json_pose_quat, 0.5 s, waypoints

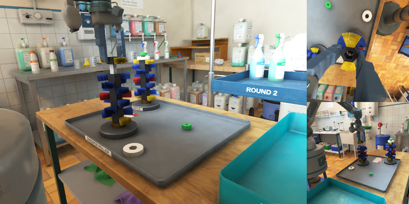R 556 112 262, 0 0 -100, -87 50 0, 44. Camera 15 -298 303, 87 41 -28, 41 -91 -4
{"arm": {"position": [0.556, 0.112, 0.262], "rotation": [0.000, 0.502, -0.865, -0.002], "gripper": 0.044}}

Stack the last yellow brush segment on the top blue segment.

{"arm": {"position": [0.557, 0.112, 0.240], "gripper": 0.035}}
